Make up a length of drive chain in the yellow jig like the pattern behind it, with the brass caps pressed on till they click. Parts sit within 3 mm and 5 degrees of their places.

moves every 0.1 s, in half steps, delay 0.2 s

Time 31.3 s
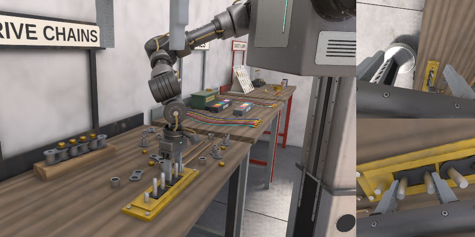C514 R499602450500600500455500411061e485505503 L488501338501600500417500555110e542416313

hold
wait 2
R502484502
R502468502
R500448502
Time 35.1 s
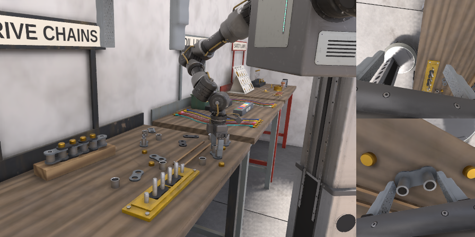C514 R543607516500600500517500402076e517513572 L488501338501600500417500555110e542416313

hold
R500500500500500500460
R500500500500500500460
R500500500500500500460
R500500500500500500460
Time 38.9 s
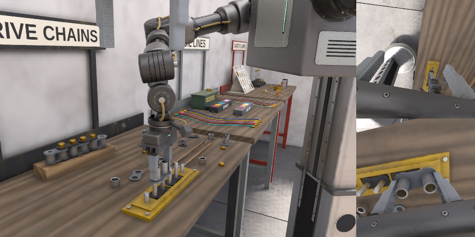C514 R487587421500600500457501410064e486491475 L488501338501600500417500555110e542416313

R490510500500502500500
hold
hold
hold
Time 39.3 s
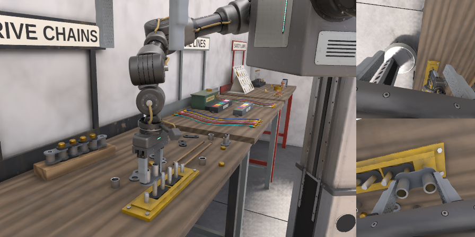C514 R484588421500600500455500411064e487492475 L488501338501600500417500555110e542416313

R502502502
R502506502500500502500
R502508500
R500510500
R500510500
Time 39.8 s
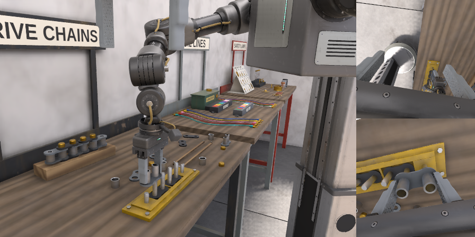C514 R484589421499600500455500411064e487493475 L488501338501600500417500555110e542416313

R500510500
R500510500
R500510502
R502510502
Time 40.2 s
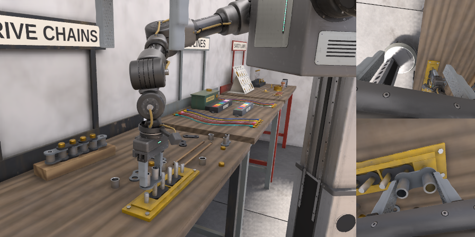C514 R484592421499600500455500411064e488494474 L488501338501600500417500555110e542416313

R500508500
R500508500
R500510500
R502510500
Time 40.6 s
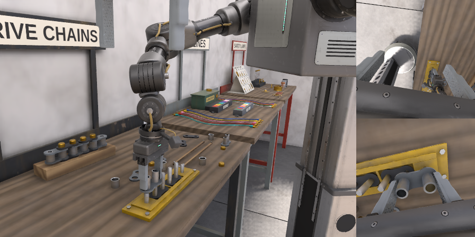C514 R484594421499600500455500411064e488496474 L488501338501600500417500555110e542416313

R502510500
R500510500
R500510500
R500510500
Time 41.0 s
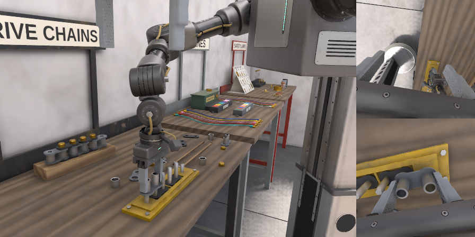C514 R484596421499600500455500411064e489497473 L488501338501600500417500555110e542416313

R500510502
R500510502
R500510500e502500494
R500510500
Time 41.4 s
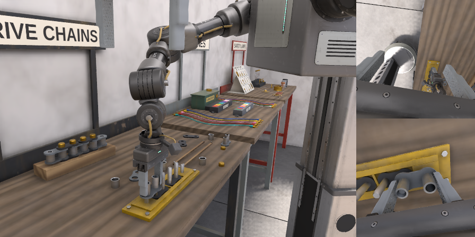C514 R484598421499600500455500410064e490499473 L488501338501600500417500555110e542416313

R500508500
R502508500
R502510500
R500510500
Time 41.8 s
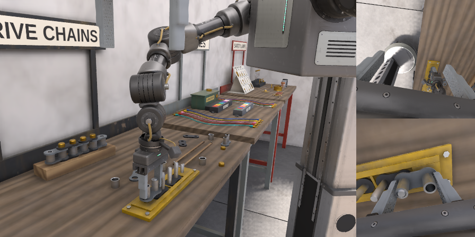C514 R484601421499600500455500411064e490499472 L488501338501600500417500555110e542417313

R500510500
R500506500
hold
hold
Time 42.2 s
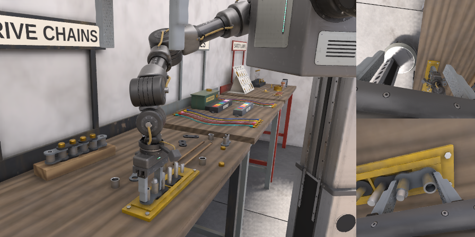C514 R484603421499600500455500411064e491501472 L488501338501600500417500555110e542417313

R500500500500500500510
hold
hold
R502500502
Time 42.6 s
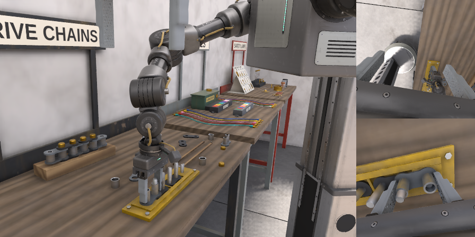C514 R484603420499600500455500411074e491501471 L488501338501600500417500555110e542416313

hold
hold
R500500500
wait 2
R500484500
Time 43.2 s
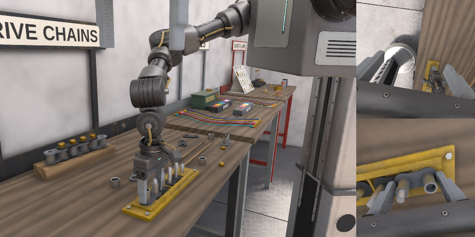C514 R484603421499600500455500411074e491501472 L488501338501600500417500555110e542417313

R500466500
R498446502
R500436506
R498444522500498500500
R493464540500494500500
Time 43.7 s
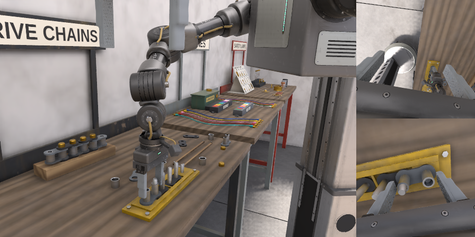C514 R484596421499600500455500410074e488495474 L488501338501600500417500555110e542417313

R487484568500490498500
R485498592500488498500
R483506608500486500500e475490596
R482508614500486500500e479486600
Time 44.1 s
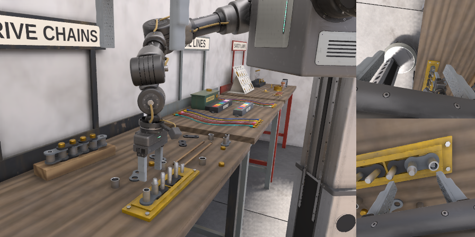C514 R482589430499600500460500408074e482491487 L488501338501600501417500555110e542417313

R482506616500484500500
R482506614500484498500
R482508614500484498500
R480508616502486500500
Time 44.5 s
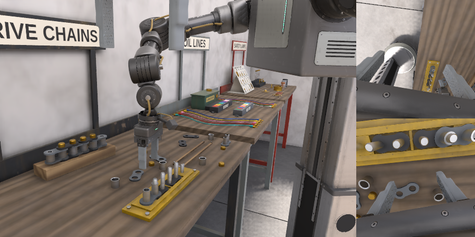C514 R479590453499600500469499405074e479489508 L488501338501600500417500555110e542417313

R480508614500486500500
R480508616500484500500
R482508616500484500500e517482592
R482506616502486500500
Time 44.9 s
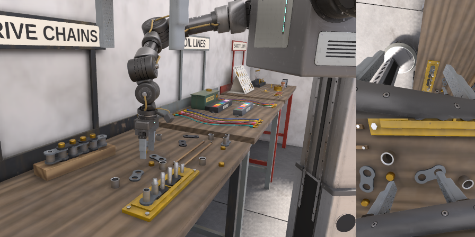C514 R475592476500600500480500402074e481487528 L488501338501600500417500555110e543417313

R483506612500486500500
R482508614500484500500
R480508614500484500500e539500587
R480508616500486500500e541502581
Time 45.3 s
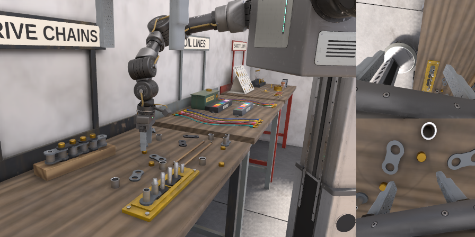C514 R471594499500600500490500400074e486484546 L488501338501600500417500555110e542417313

R480508616500486500500
R483508612500484500500
R483506602500486500500e537502554
R485504594500488500500e533504546
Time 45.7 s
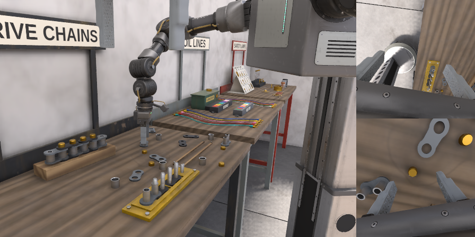C514 R467595522500600500501500400074e494483561 L488501338501600500417500555110e542417313

R489504580502490500500e528504534
R491504564502492500500
R493504542500494500500
R496502528
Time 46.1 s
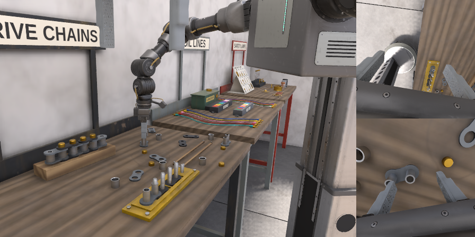C514 R465596540500600500509500400074e500484568 L488501338501600500417500555110e542416313

hold
hold
hold
R500500500
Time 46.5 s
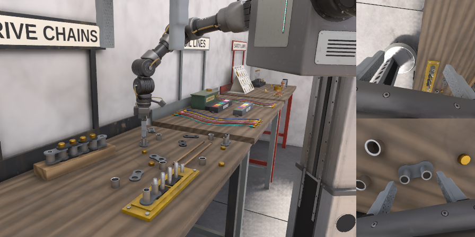C514 R464597545500600500511500401074e501484569 L488501338501600500417500555110e542416313

hold
R500510500
R500524500500502500500
R500538500
R500544500
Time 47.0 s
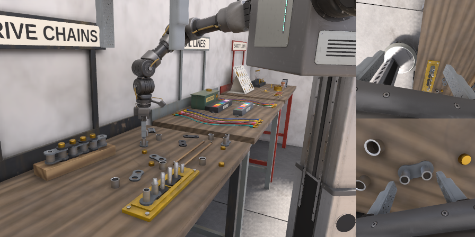C514 R464599545500600500511500401074e500485569 L488501338501600500417500555110e542416313

R502542500
R500530500
R500516502
R500506500
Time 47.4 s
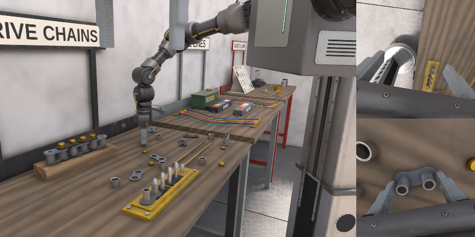C514 R464607545500600500510500401074e500491566 L488501338501600500417500555110e542416313

hold
hold
R500500500502500500460
R500500500502500500460
R500500500500500500460
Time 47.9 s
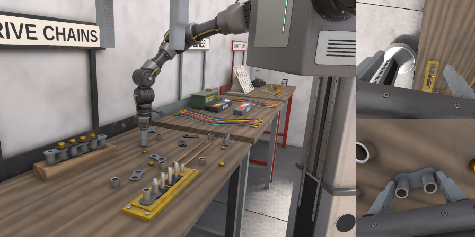C514 R464607545500600500510500401074e499491565 L488501338501600500417500555110e542416313

R500500500500500500460
R500500500500500500490
R500500500500500500490
R500500500500500500490
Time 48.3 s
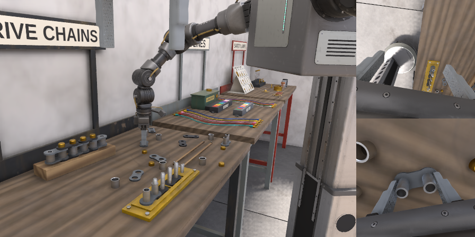C514 R464608545500600501510501401064e499492565 L488501338501600500417500555110e542416313

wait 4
R500484500
R500468498
R502452490500502502500
R508448478500504500500
R515456454498508500500
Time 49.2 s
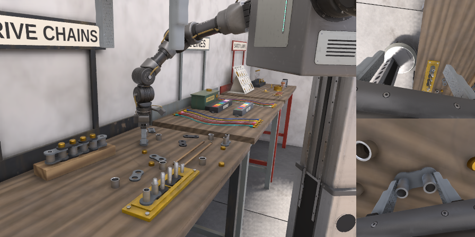C514 R464604545500600501510501401064e500488567 L488501338501600500417500555110e542416313

R521472426498512500500e484486486
R527484406500516500500
R529484392500516500500
R533484388500516498500
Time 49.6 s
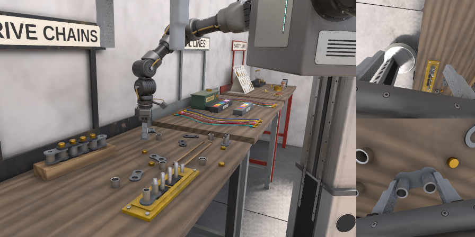C514 R467596534499600500504500400064e498485566 L488501338501600500417500555110e542417313

R533484388500516498500
R531484388500518500500
R531484388500518500500
R531486390500518500500e463510422
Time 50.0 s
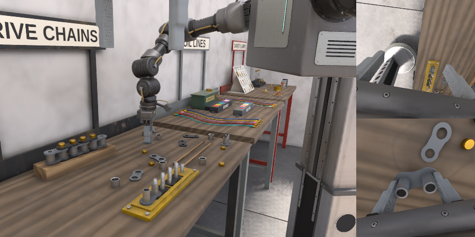C514 R473593512500600500492500400064e491487555 L488501338501600500417500555110e542416313

R533486388500516500500e465510418
R533486388498516500500e467506412
R533484390498516498500e473510408
R531484388500518498500e475510402
